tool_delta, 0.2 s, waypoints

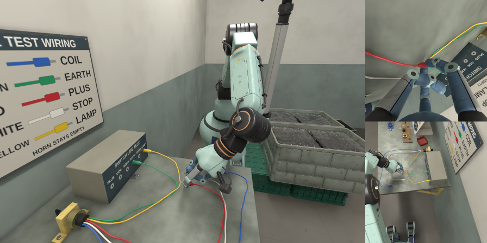R 12 372 428, -60 79 13, -77 -61 18, 16, tips 0 28 101, 10 1 145, -10 1 145. Base. Camera 1204, -1 38 93, 100 2 0

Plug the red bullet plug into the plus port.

R514541508500499502486i484497491m516497492 B500500500
